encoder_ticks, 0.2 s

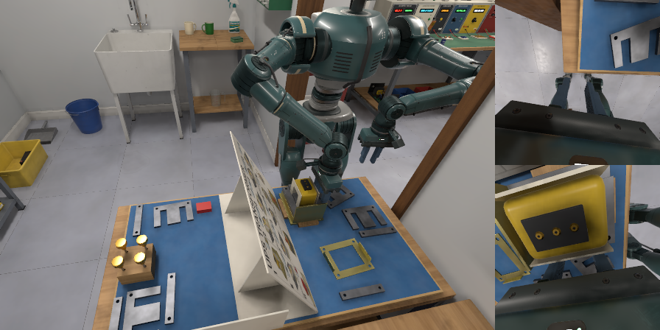R joints 94 42 -124 105 -95 59 154, 425 -204 57, 0 0 -100, -100 2 0, 47. L joints 86 18 -106 114 -100 75 86, 329 18 104, 0 0 -100, -21 -98 1, 30. Torso joints 490. Base. Camera 927 -586 693, -72 19 -66, 22 98 4
3119,2527,637,3239,963,2715,3803,47,3032,2257,836,3348,906,2903,3021,30,490,0,0,2048

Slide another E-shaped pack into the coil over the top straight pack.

3122,2516,642,3238,968,2724,3813,47,3032,2257,836,3348,906,2903,3021,30,490,0,0,2048
